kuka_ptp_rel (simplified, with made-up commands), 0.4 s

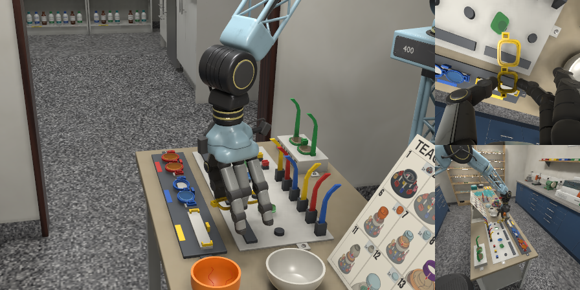R joints -3 59 8 78 -9 46 -77, 839 101 82, -4 0 -100, 0 100 0, 37, tips 0 -31 175, 30 100 175, 0 29 178, -30 95 176. Torso joints 664. Base. Camera 1350 908 630, -47 -78 -41, -86 50 3

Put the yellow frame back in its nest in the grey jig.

PTP_REL {A1 -1.73, A2 2.00, A3 -6.35, A4 -3.36, A5 10.04, A6 1.06, A7 26.67}
GRIP(21.6)
